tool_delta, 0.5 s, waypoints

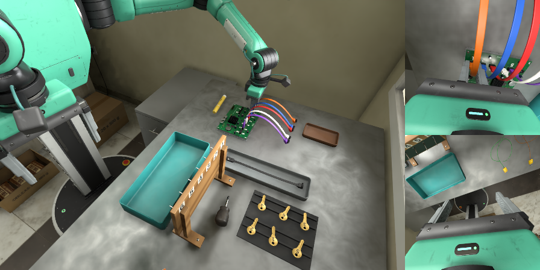R -248 307 248, 0 100 0, -63 0 -78, 110. L 204 568 692, 0 100 1, -48 0 -88, 16. Base. Camera 601, 0 72 69, 100 0 0

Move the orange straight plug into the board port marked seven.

R500500500500500500500 L500499501500500500485 B500500500
